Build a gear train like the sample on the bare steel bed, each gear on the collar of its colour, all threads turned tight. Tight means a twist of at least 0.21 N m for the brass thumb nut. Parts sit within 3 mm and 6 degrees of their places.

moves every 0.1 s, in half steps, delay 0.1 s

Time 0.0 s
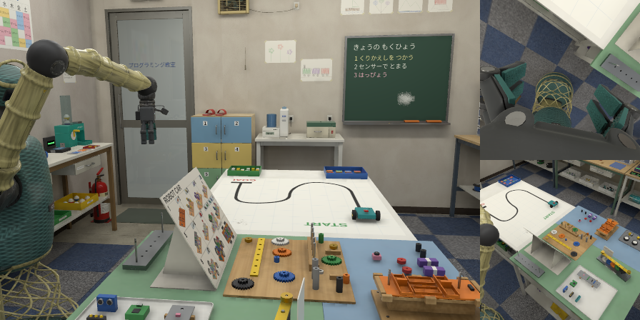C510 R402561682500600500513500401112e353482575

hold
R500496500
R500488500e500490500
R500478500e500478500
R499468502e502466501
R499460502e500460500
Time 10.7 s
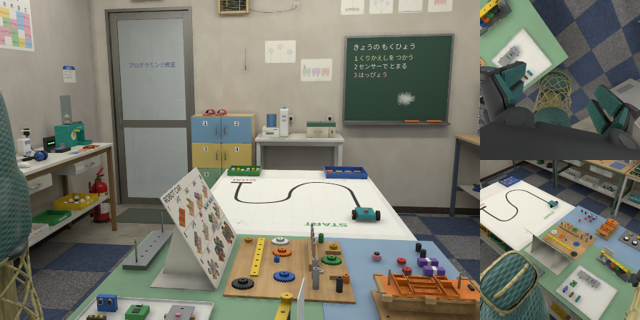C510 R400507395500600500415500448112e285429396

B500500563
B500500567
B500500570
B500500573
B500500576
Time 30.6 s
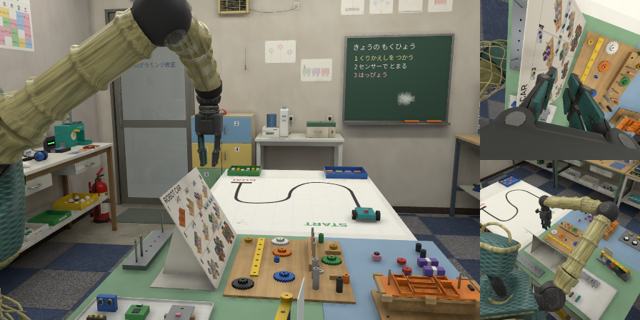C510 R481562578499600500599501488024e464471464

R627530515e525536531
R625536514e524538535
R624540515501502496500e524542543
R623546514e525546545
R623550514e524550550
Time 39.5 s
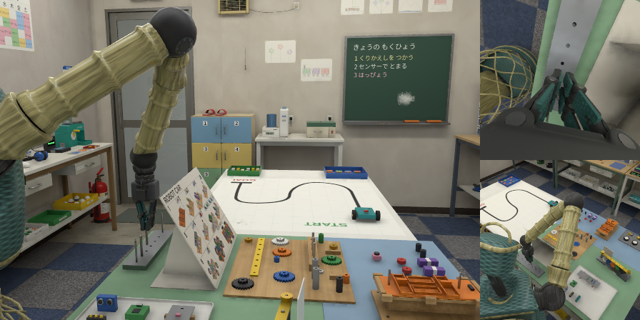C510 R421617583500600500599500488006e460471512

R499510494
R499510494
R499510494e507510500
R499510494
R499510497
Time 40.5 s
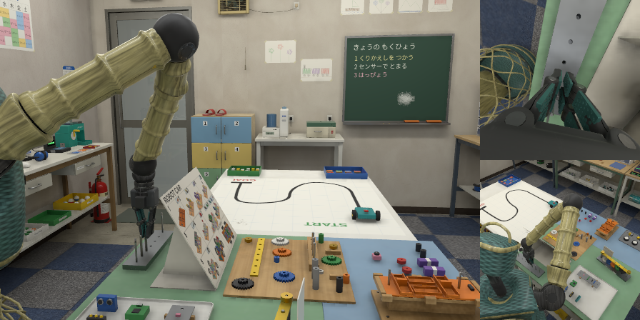C510 R420622582500600500599500488006e461474515

R499506502
hold
hold
R498502499500500500513
hold
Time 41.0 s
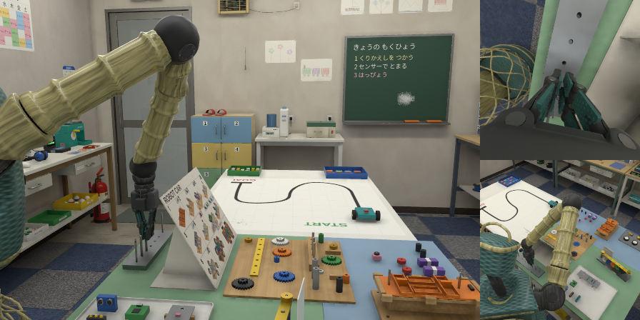C510 R420624582500600500599500488006e461475516

hold
hold
hold
hold
R499470502
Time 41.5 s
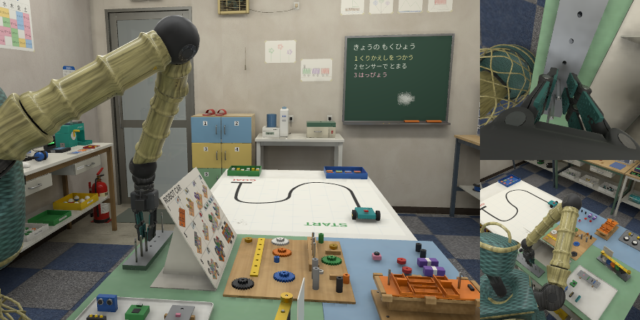C510 R420624582500600500599500488020e461475516

R499438502e494468458
R500406500e491456434
R501388498e486448423
R502376501e481444420
R501374503e481450420
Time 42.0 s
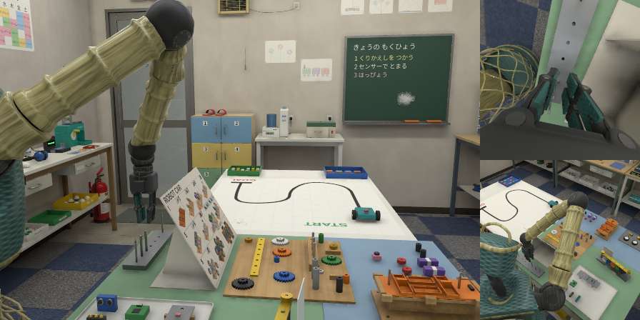C510 R420606582501600500599500488020e459466503

R506376502e481458420
R517380499e484468422
R542394499
R566410498499500502504
R590430498e510510435
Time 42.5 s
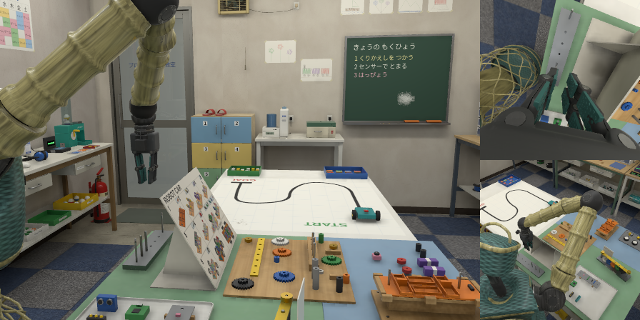C510 R426571581500600500599500488020e454455478

R610446496e518522444
R623466495e519528457
R629482494e519530467
R629496494e522532478
R630504495e523534487
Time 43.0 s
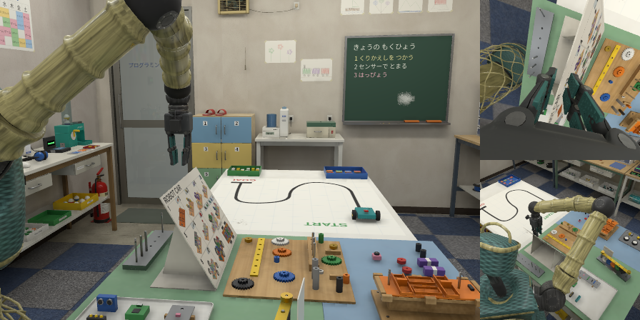C510 R457560580499600500599501488024e460463466

R630512495e523536494
R629518494e523536501
R626524495e524536507
R626530495e526538512
R626536495e526540519
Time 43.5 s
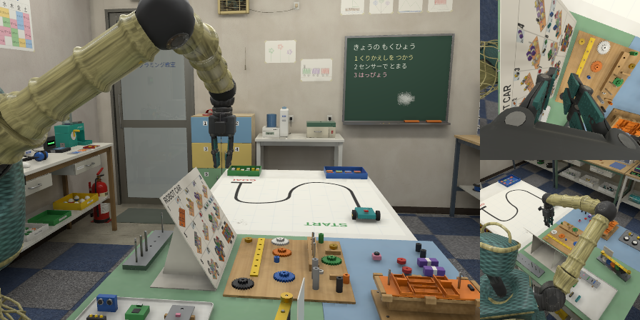C510 R488563579499600500599501488024e465471466

R626540495e525542524
R623546495e524546528
R620550496e524548533
R619554495e524552535
R616558495e524554543
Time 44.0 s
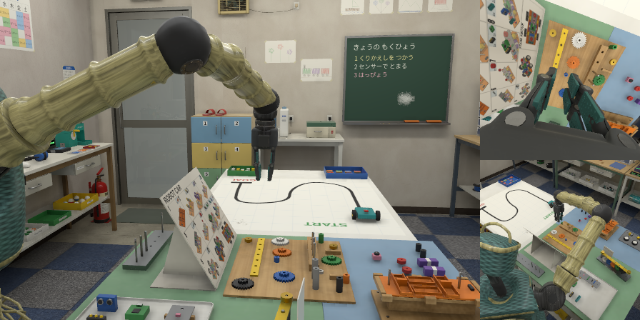C510 R525575577498600500599502488024e473486475

R610566494e523560544
R603572496e521564548
R589574497501500496500e520564547
R573574498e517562540
R549574499e514556533
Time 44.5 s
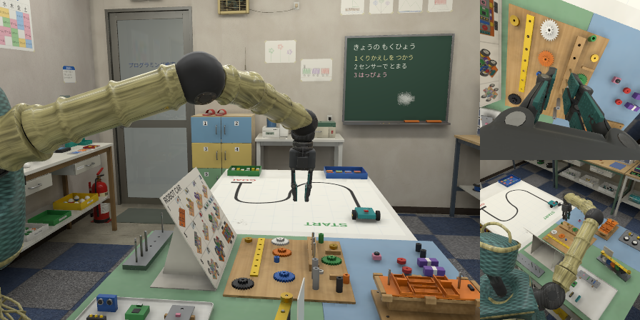C510 R552594576498600500599502488024e479504488

R530570498e511546527
R514562500e506534516
R504550501e504526508
R499534502
R497522501
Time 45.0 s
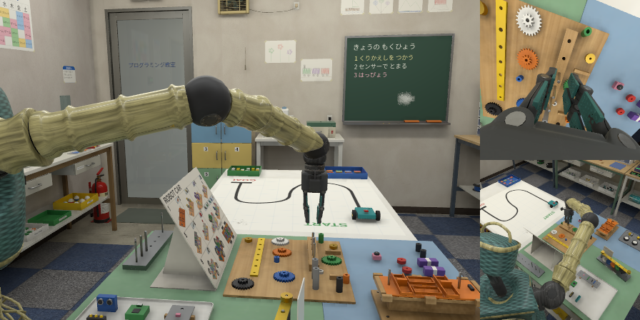C510 R558610575499600500599501488024e481513492

hold
R498502499
hold
hold
R499500502
hold
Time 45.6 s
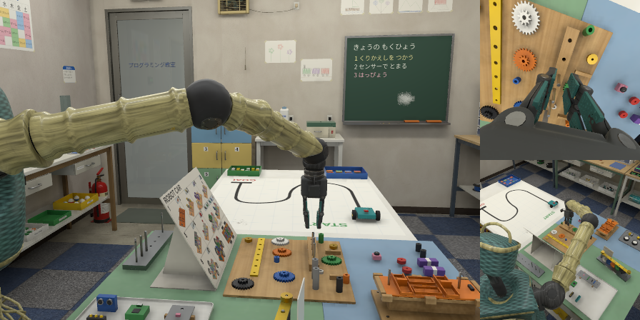C510 R558612575500600500599500488024e481513492

hold
hold
R500514500
R500528500
R500534500
R499528502
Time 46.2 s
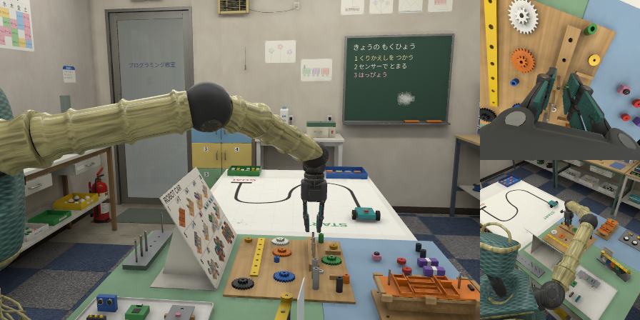C510 R558617575500600500599500488024e481516493

R499524502
R497522501
R498520499
R500514500
R500506500
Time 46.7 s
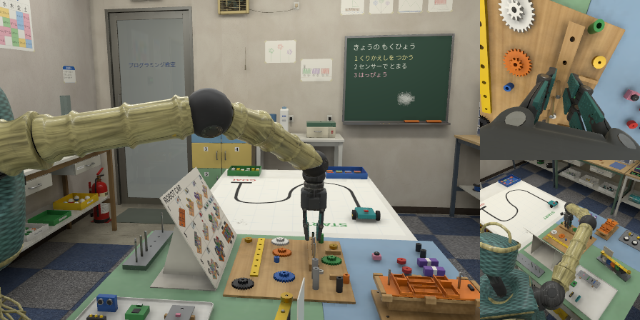C510 R558623575500600500599500488024e482519495

hold
R497498501500500500476
hold
hold
hold
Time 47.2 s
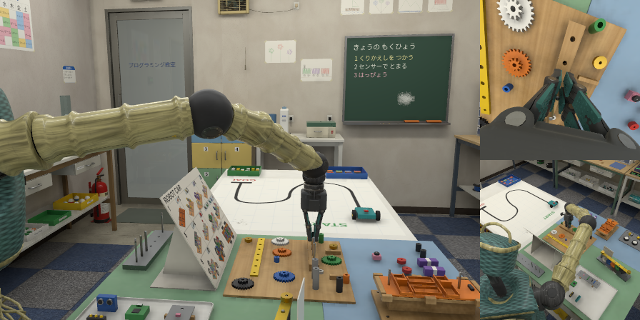C510 R558623575500600500599500488007e482519495

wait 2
R500474500e500490493
R497446501e498476484
R484420502
R466410504
R446398510
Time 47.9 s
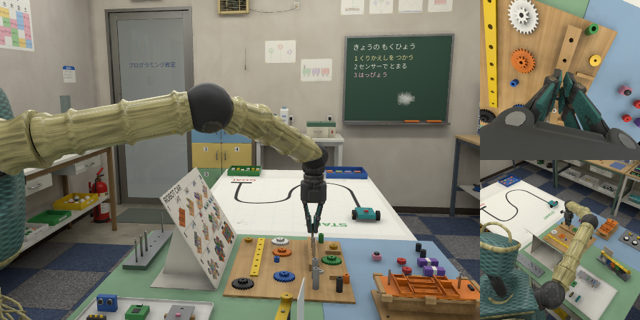C510 R557614575500600500599500488006e481514492

R427394512e483424460
R413396512e480426458
R407402513e478430461
R402408514e474430466
R399412515e474434471
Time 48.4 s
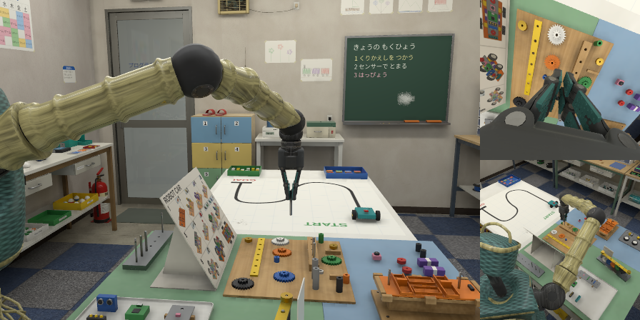C510 R537587578501600501599499488006e476493481

R394416516e473440472
R392418517e472442477
R391422516e472446481
R388426517e469446485
R384432516e469448489
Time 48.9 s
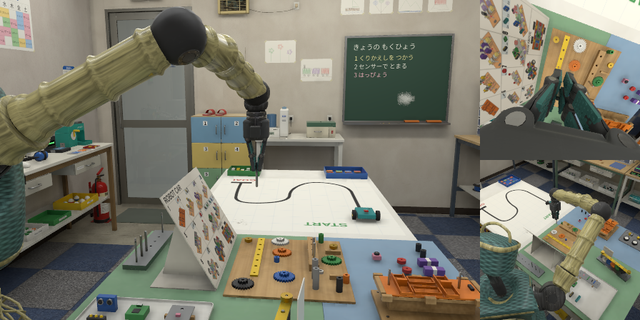C510 R509564582501600500599499488006e468476473

R380436519e468450493
R377444519e469454496
R375450518e470456502
R372460519e468456508
R370472519e468458515
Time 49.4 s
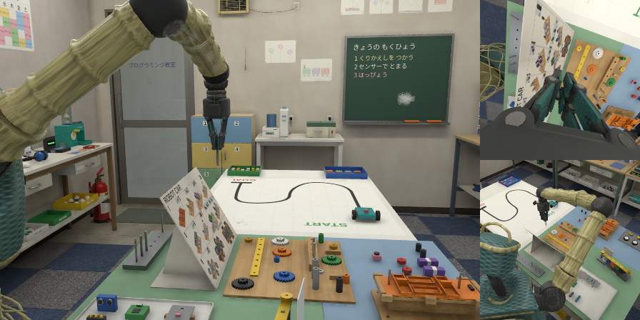C510 R477548587501600500599499488006e460462471

R370490519e471464522
R369506521e475468531
R375534518e481476540
R384558516e487484549
R402584514e495498559
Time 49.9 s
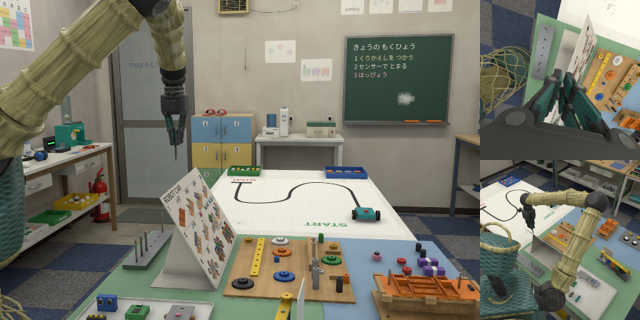C510 R443548591501600500599499488006e452452478

R422604513e502508566
R444616508e510518569
R459618504e511526570
R472614503e513530567
R482608502e514532562
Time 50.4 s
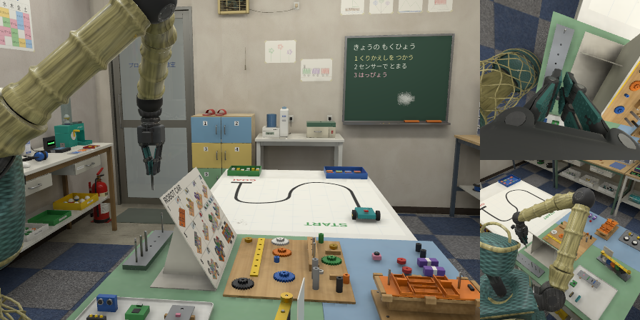C510 R423578594500600499599500488006e453456499

R490598501e513532557
R496590499e511534553
R498580499e510532547
R497570501e507530543
R497560501e505526537
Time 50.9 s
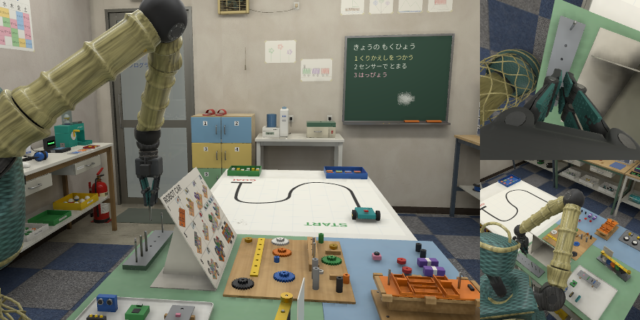C510 R422602594500600500599500488006e455465513

R498552499e503524531
R501542498
R500532500
R499522502
R498514499
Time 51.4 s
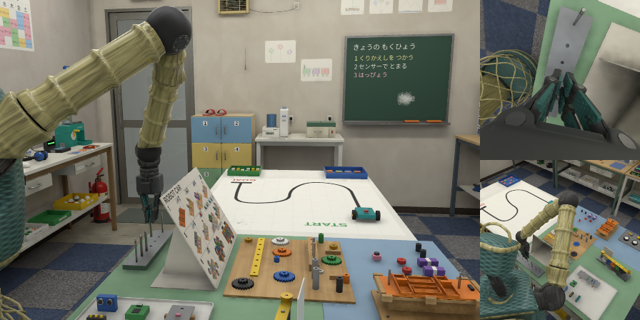C510 R422615594500600500599500488006e456470520

R498508499
hold
hold
hold
R500500500
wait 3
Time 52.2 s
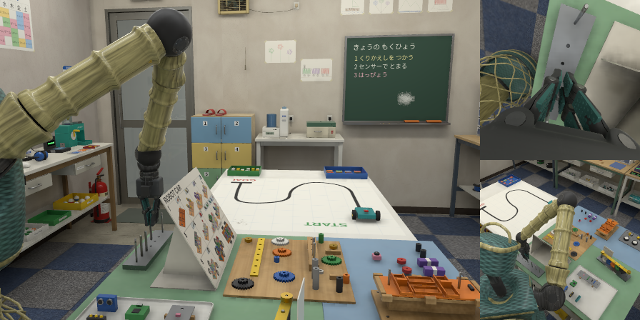C510 R422616594500600500599500488006e456470521

R498502499
R499506497
R501508496
R499510494
R497510493
R498508496
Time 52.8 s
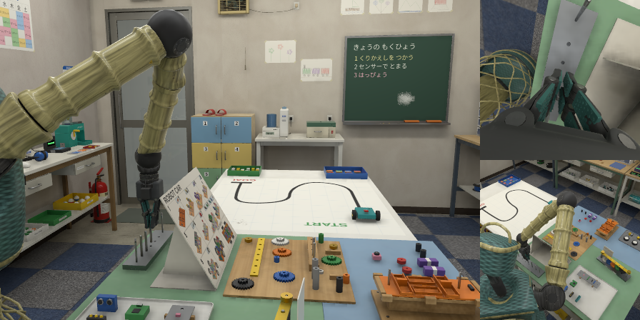C510 R422619593500600500599500488006e456471522

R499508497e507508500
R499510497
R499512497
R498510499
R500510500
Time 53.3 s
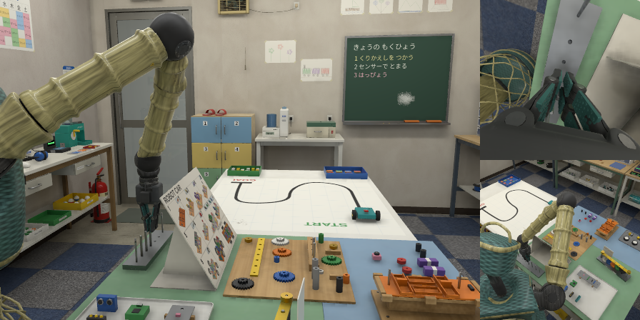C510 R421621592500600500599500488006e457472523

R500512500
R500512500
R500510500
hold
hold
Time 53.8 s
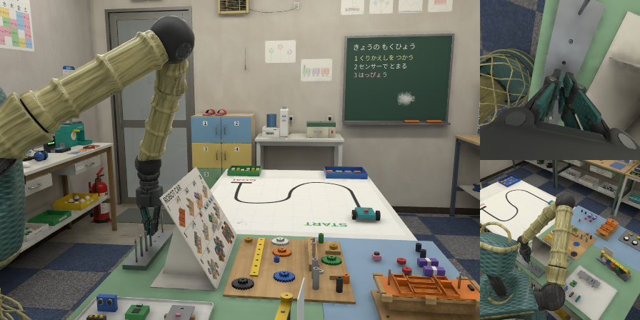C510 R422624592500600500599500488006e457474525

hold
R500502500500500500513
hold
hold
hold
R497498501
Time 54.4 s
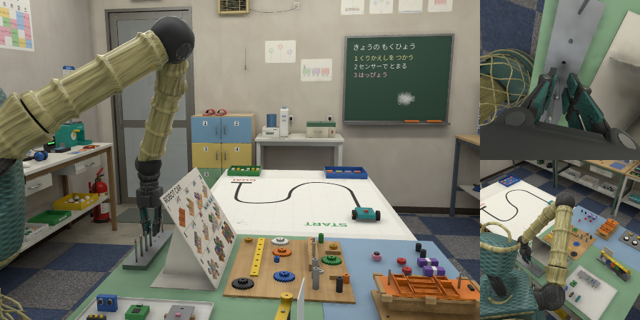C510 R422624592500600500599500488020e457474525

hold
hold
hold
R500472500
R500440500e498470460
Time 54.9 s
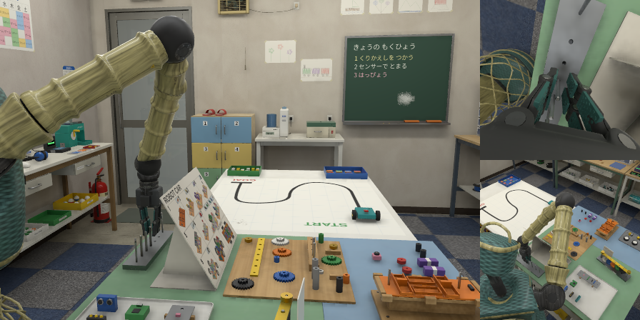C510 R421622593500600500599500488020e457472524

R500406500e495456439
R500386500e491448427
R501374503e486446423
R502372501e484450422
R507376500e486458423
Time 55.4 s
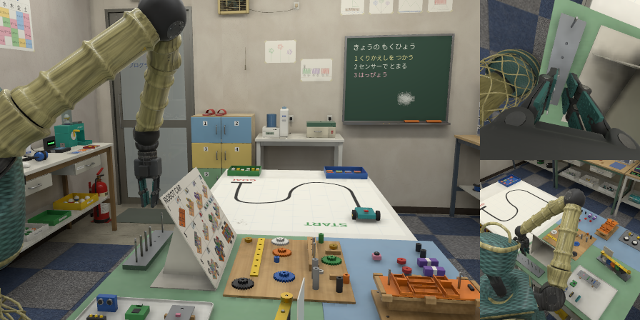C510 R422592592500600501599500488020e454459504

R517382497e489466426
R539394492e498480424
R565410488499500502504e505494424
R590430483e513508427
R610446479498500499500e519518431
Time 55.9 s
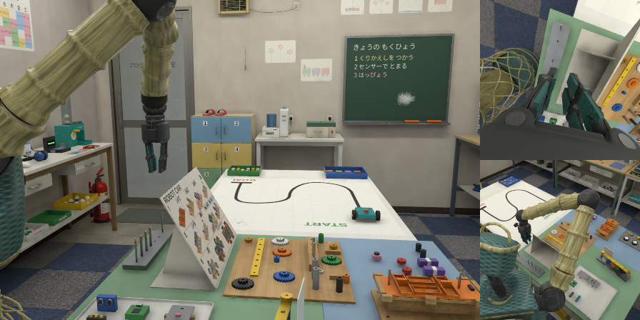C510 R432567590500600501599501488024e453454487

R621466477e523526441
R625482475e523530451
R628494474e523534458
R628502474e523534465
R628512474e525536473
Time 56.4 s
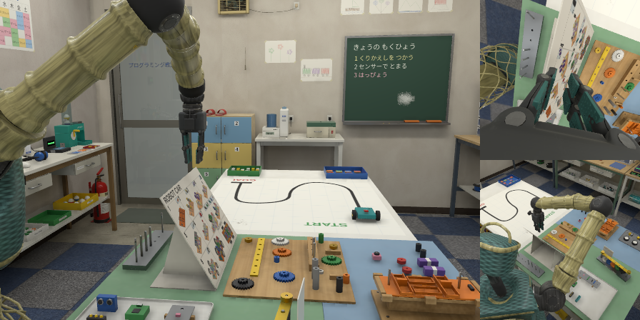C510 R468560583499600500599501488024e460463470

R628520474e525538481
R626526473e523538487
R626530473e524540492
R625534475e526542498
R622540475e526544505
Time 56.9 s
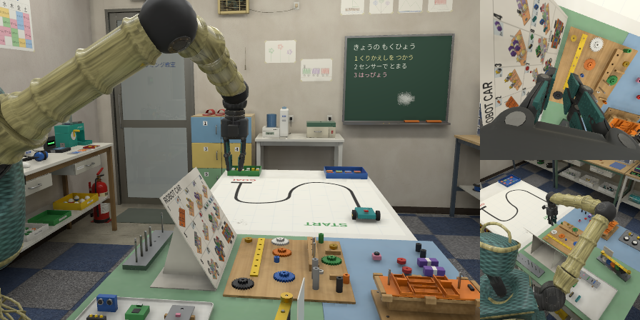C510 R501567576499600500599501488024e467474466

R620546474e525546509
R619550476e524546514
R618554475e526550519
R613560474e525552524
R608566475e524556528
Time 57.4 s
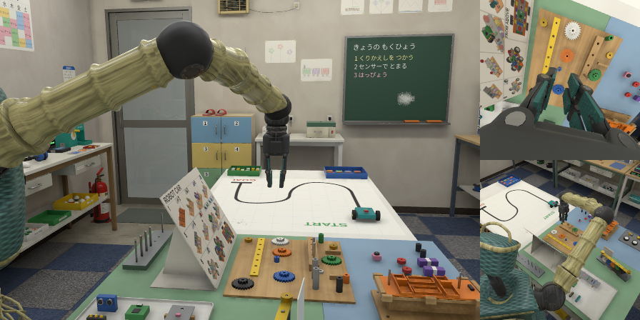C510 R533580569499600500599501488024e474488471

R603572479e524560533
R589576482e522562532
R572576485
R550572490
R530568494
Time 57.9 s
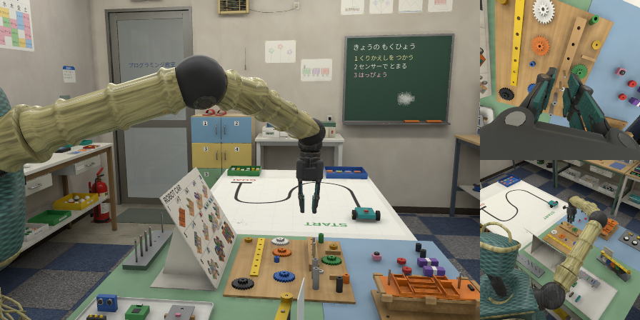C510 R554599565499600500599501488024e479503480

R514560497
R504550498
R498534499
R497522501
R499510502
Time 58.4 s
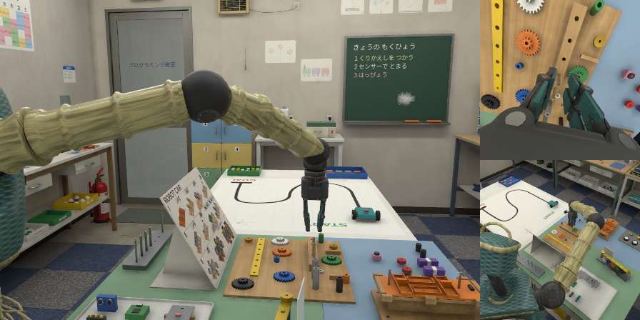C510 R556611564500600500599500488024e481508482

hold
hold
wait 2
R500514500e503516495
R501528498e504520501
R501534498500502500500e504518505
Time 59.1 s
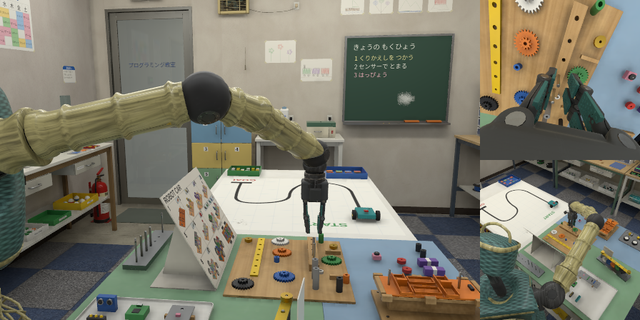C510 R556614564500600500599500488024e481511483

R500528500
R497524501
R497522501
R500520500
R500514500
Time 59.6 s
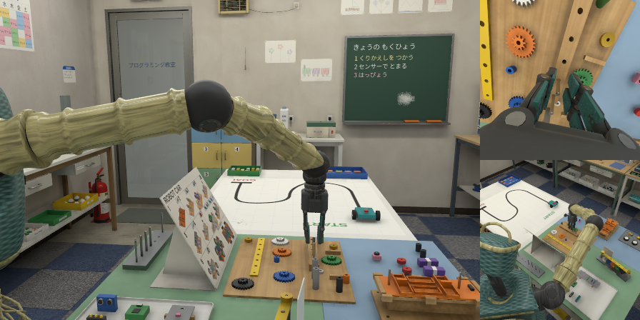C510 R557621564500600500599500487024e482514484

R499506502
hold
hold
R498500499500500500476
hold
